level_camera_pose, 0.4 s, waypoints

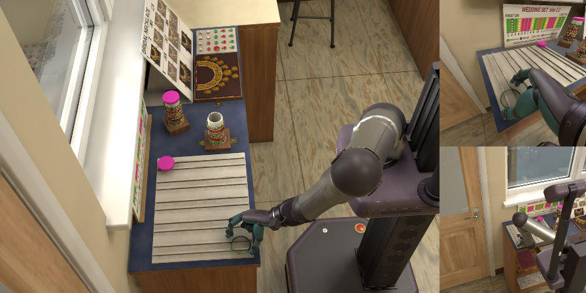R -19 1260 638, -42 82 -39, -75 -7 66, 68, tips 15 5 125, 23 89 125, 6 88 125, -10 40 66, -21 39 60. Base. Camera 1297, -5 78 62, 100 6 0
R495815409458582461425493566068t500500500i500500500m500500500r500500500l500500500 B500500500

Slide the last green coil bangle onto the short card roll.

R495819409458582461425493566057t500505500i500491500m500492500
